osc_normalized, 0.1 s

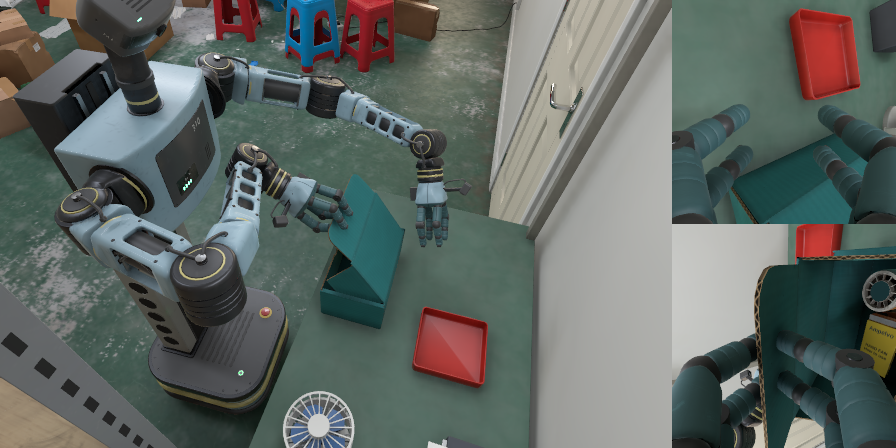R 458 -33 250, 89 -3 -45, -45 1 -89, 0, tips 19 -12 130, 19 1 128, -19 1 128, -19 -12 130. L 660 78 126, 26 -60 -76, -23 -80 55, 50, tips 19 33 131, 19 -33 131, -19 -33 131, -19 33 131. Base. Camera 583 -597 911, -15 63 -76, 97 25 1

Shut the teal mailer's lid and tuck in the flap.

[-0.017, -0.001, -0.026, -0.002, -0.099, 0.001, 1.00, 0.000, 0.000, 0.000, 0.000, 0.000, 0.000, 0.000, 0.000, 0.000, 0.000, 0.000, 0.000, -0.040, -0.134, -0.066, -0.004, 0.065, -0.003, 0.10, 0.000, 0.000, 0.000, 0.000, 0.000, 0.000, 0.000, 0.000, 0.000, 0.000, 0.000, 0.000, 0.000, 0.000, 0.000]
